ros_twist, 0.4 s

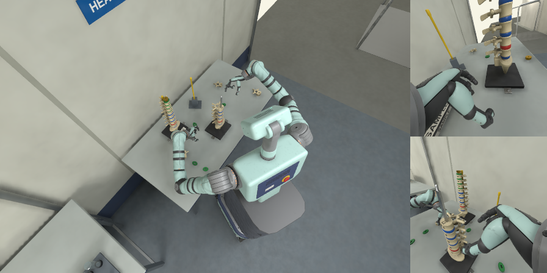R 560 -120 1017, -42 54 -73, 78 62 1, 41, tips 13 3 105, 13 75 105, 6 37 62. L 498 162 803, -27 -44 -86, -84 54 -1, 42, tips 13 -2 98, 13 -77 99, 5 -37 62. Base. Camera -133 396 2056, 42 -19 -89, -47 -88 -4

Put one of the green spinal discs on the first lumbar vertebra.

right_twist: {linear: {x: -0.007, y: -0.021, z: -0.024}, angular: {x: 0.00, y: 0.00, z: -0.13}}
right_gripper: {position: 0.041}
right_thumb: {thumb_x: 0.000, thumb_y: 0.000, thumb_z: 0.000}
right_index: {index_x: 0.000, index_y: 0.000, index_z: 0.000}
right_middle: {middle_x: 0.000, middle_y: 0.000, middle_z: 0.000}
left_twist: {linear: {x: 0.024, y: -0.006, z: -0.014}, angular: {x: -0.02, y: 0.03, z: 0.11}}
left_gripper: {position: 0.042}
left_thumb: {thumb_x: 0.000, thumb_y: 0.000, thumb_z: 0.000}
left_index: {index_x: 0.000, index_y: 0.000, index_z: 0.000}
left_middle: {middle_x: 0.000, middle_y: 0.000, middle_z: 0.000}
cmd_vel: {linear: {x: 0.000, y: 0.000}, angular: {z: 0.000}}
